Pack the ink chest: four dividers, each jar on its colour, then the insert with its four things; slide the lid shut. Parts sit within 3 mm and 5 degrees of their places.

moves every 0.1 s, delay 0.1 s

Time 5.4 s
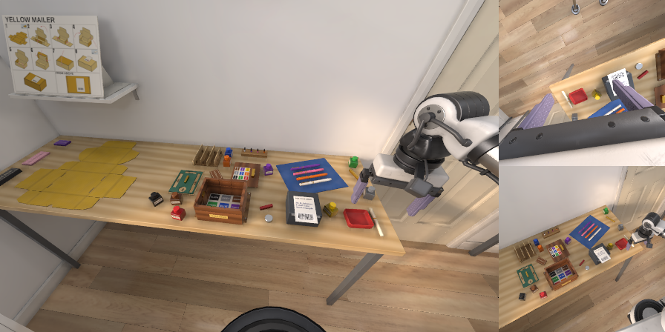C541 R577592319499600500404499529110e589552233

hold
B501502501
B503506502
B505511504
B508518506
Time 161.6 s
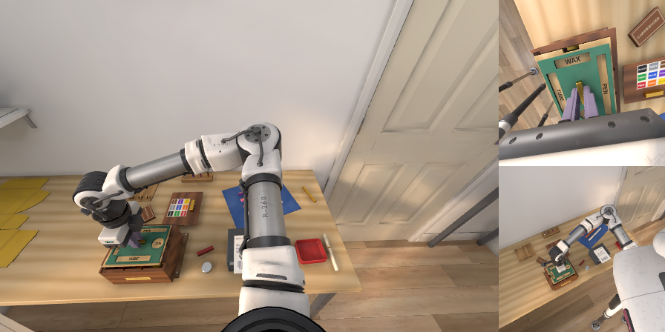C541 R417635320499600500497500600009e504559334

R500505500
R500505500
R500505500
R500505500
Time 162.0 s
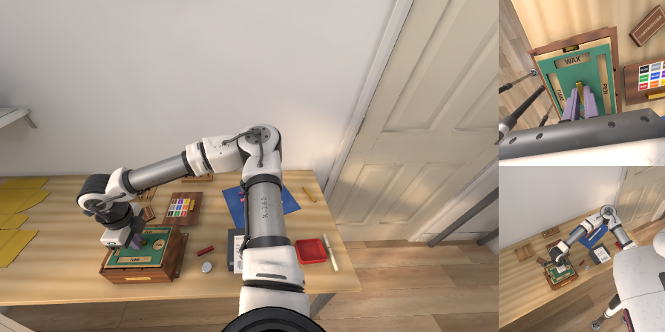C541 R417637320499600500498500600009e504560334

R500505500
R500505500
R500504500
hold
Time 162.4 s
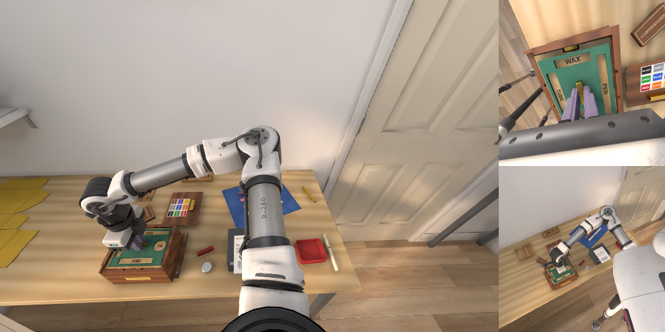C541 R417640320499600500498500600009e504562334

hold
hold
R500503499
R500507499
R500509500
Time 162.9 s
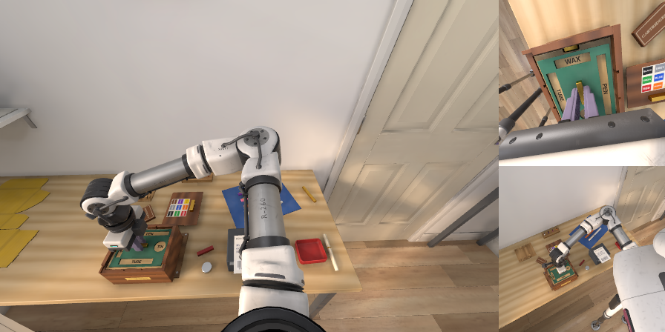C541 R417641320499600500498500600009e504562334

R500508500
R500506500
R500505500
R500503500
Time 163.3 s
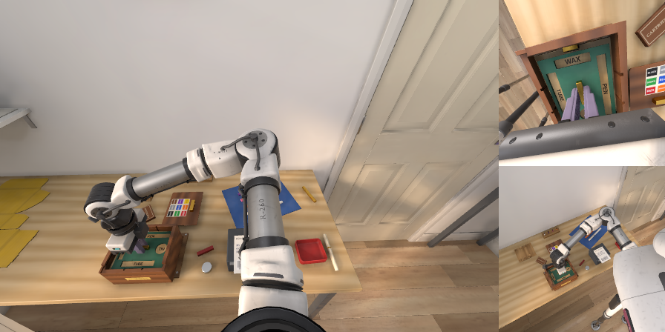C541 R417644320499600500498500600009e503564335

hold
hold
R500500500500500500513
hold
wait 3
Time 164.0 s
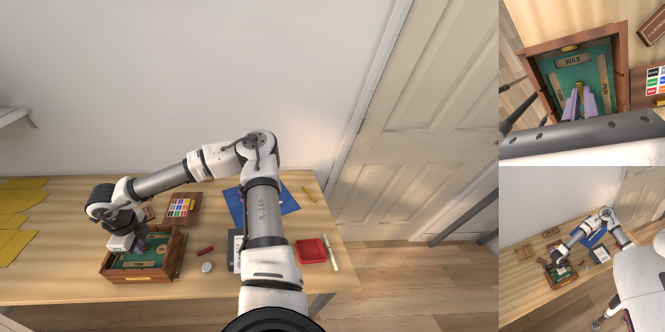C541 R417644320499600500498500600019e503564335

hold
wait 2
R500494500
R501487500
R503478500500499500500
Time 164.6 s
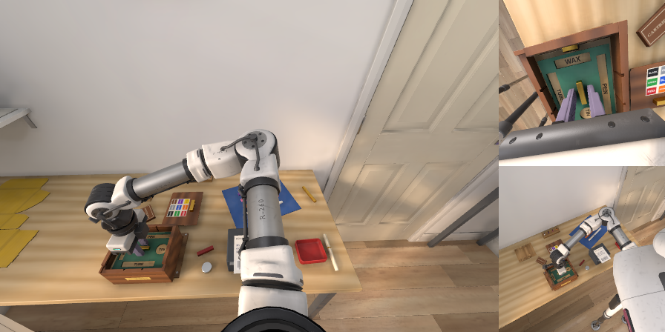C541 R417643320499600500498500600022e504563335

R507472501500497500508
R522474502500493500500
R538480504500488500500
R553489506500484499500
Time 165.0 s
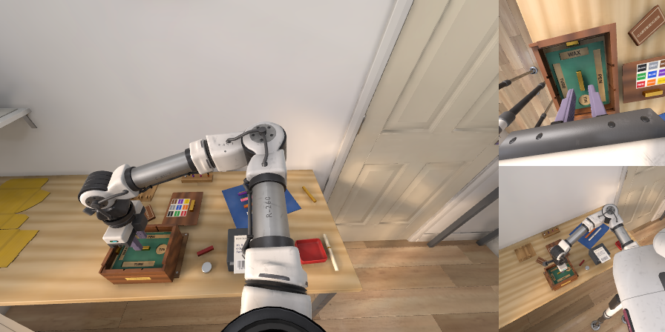C541 R424633320499600500491500600030e514557333

R560497506500481499500
R558505505500482499500
R550512504500484499500
R536517504500489499500
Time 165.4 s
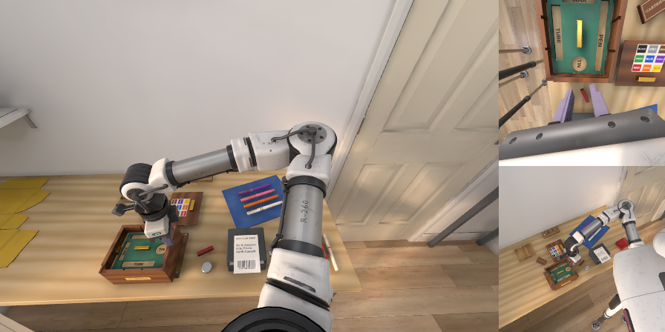C541 R446632322499600500466499594030e537558327

R524521502500493499500
R515523502500495499500
R510525501
R505522501500498500500
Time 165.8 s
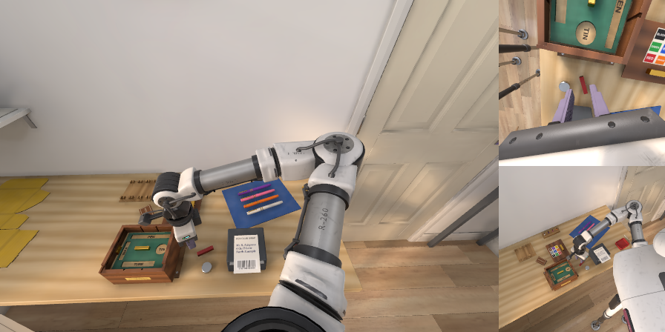C541 R455640323500600500457500590030e543561325

R502517500
R501509500
hold
hold
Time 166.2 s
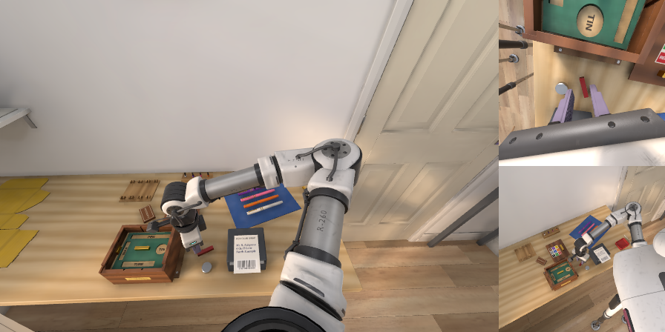C541 R457647323500600500455500590030e543564326

hold
R500505500
R500512500
R500521501
R501527501
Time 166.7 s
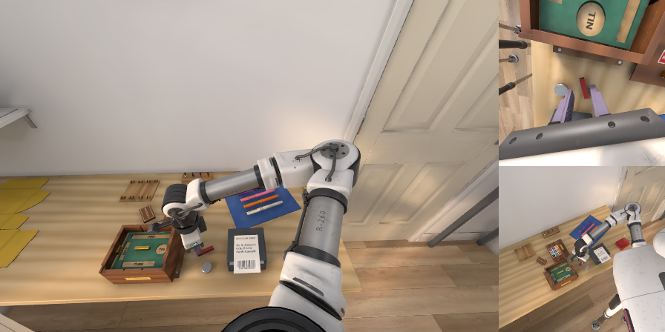C541 R457649323500600500456500590030e543565326

R501527500
R500523500
R500516500
R500510500
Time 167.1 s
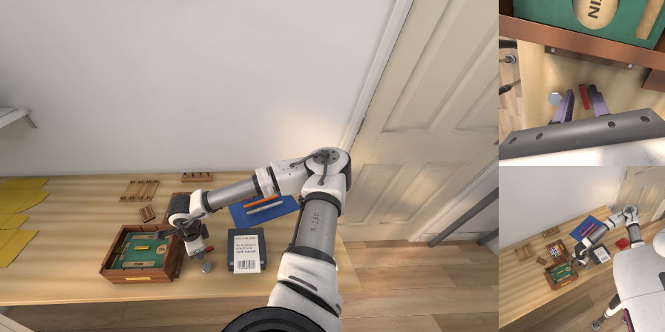C541 R457660324500600500456500590030e541572328

R500505500
hold
hold
hold
